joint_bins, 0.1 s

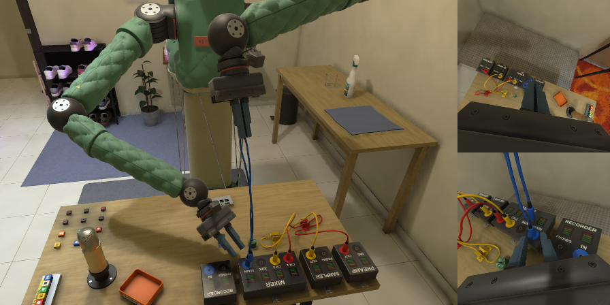R joints 65 36 -92 91 -150 26 46, 911 -33 84, 64 52 -57, 64 -77 1, 27. L joints 114 19 -110 90 -100 72 83, 922 -26 483, 52 9 -85, 17 -98 0, 3. Torso joints 777. Base. Camera 1482 -157 817, -82 14 -56, 17 99 1

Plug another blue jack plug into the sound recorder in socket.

129 136 127 136 128 132 133 81 129 126 129 130 128 129 132 0 127 128 128 128
